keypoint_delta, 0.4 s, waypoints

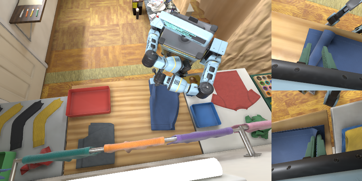R 399 1031 615, -6 100 -2, 99 7 13, 4. L 185 1000 566, -6 93 37, 99 0 14, 30. Base. Camera 1835, 2 90 43, 100 -2 0

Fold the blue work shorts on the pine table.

R500500500505500501496500500 L501505500499500500499500500 B500500500
